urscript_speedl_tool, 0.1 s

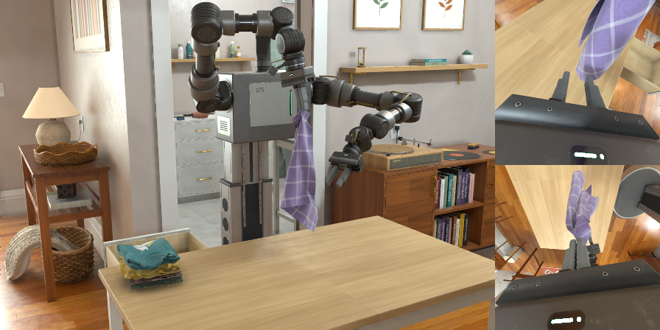R 177 163 1666, 20 98 -5, -62 17 77, 2. L 289 426 1718, -53 60 -60, -75 0 66, 30. Base. Camera 1445, 0 21 98, 100 1 0

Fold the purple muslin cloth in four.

speedl(in_tool([0.000, 0.000, 0.000, 0.00, 0.00, 0.00]), a=5) # right
rq_move(255) # right
speedl(in_tool([0.034, -0.002, 0.113, 0.04, 0.07, -0.01]), a=5) # left
rq_move(186) # left
set_base([0.000, 0.000, 0.00])
